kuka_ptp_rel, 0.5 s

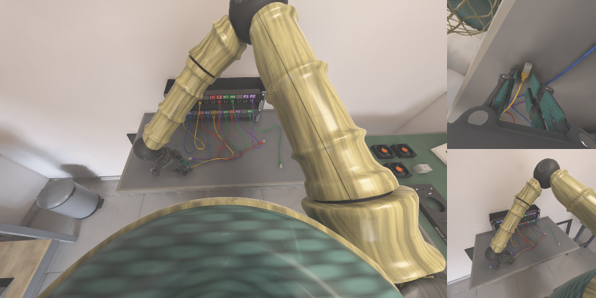R joints 116 -11 53 113 -79 -67 -5, 495 158 28, 17 -35 -92, 90 43 0, 27. Torso joints 735. Base. Head -3 54. Camera 124 -4 674, 59 -3 -81, -5 -100 0

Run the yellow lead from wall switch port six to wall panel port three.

PTP_REL {A1 -1.05, A2 7.22, A3 1.48, A4 3.00, A5 -2.23, A6 6.73, A7 -2.26}
SET_torso({t1 1.1})
